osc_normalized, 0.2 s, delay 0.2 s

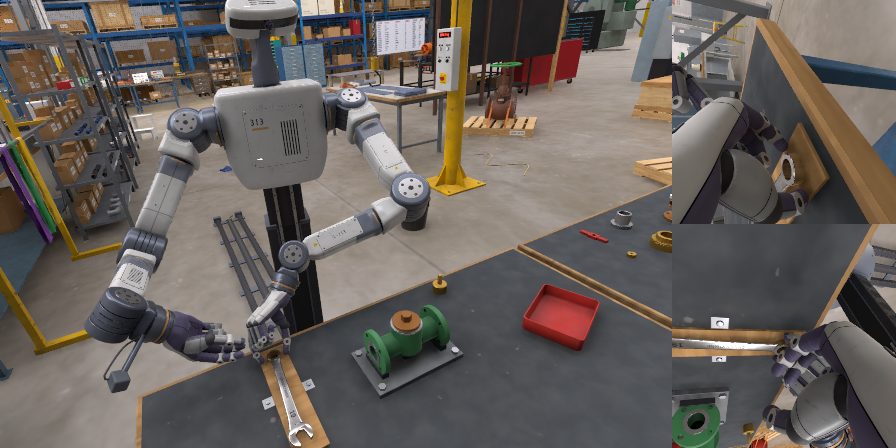R 563 -168 977, 9 97 -24, -45 -18 -87, 28, tips 15 25 124, 24 68 125, 6 69 125, -10 40 66, -21 39 60. L 505 -111 878, 57 8 -82, -15 99 -1, 27, tips 15 -17 124, 15 -75 126, 6 -43 74, -10 -40 66, -21 -39 60. Base. Camera 1121 -59 1492, -87 17 -45, 24 97 -9

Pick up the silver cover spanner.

[0.000, 0.000, 0.000, 0.000, 0.000, 0.000, 0.41, 0.000, 0.000, 0.000, 0.000, 0.000, 0.000, 0.000, 0.000, 0.000, 0.000, 0.000, 0.000, 0.000, 0.000, 0.000, 0.000, 0.000, 0.000, 0.000, 0.000, 0.000, 0.54, 0.000, 0.025, 0.001, 0.002, 0.015, 0.001, 0.000, 0.000, 0.000, 0.000, 0.000, 0.000, 0.000, 0.000, 0.000, 0.000, 0.000, 0.000]
